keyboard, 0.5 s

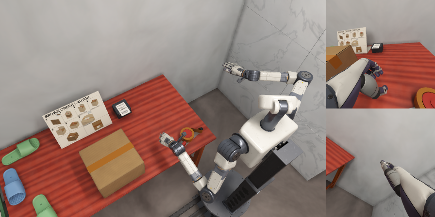R 532 1398 1234, -17 95 26, -52 -31 80, 30, tips 55 104 75, 27 144 97, 4 154 102, -18 145 98, -40 123 85. L 65 1570 806, 13 86 49, 85 16 -50, 35, tips 15 -22 124, 21 -72 125, 4 -72 125, -12 -71 121, -27 -73 110. Base. Camera 1724, 1 83 56, 100 -2 0

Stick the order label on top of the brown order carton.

R> x1 L> a58 r11 s3 k9 q13 j13 x2 thumb -1 7 2 index 0 -1 1 middle 0 1 1
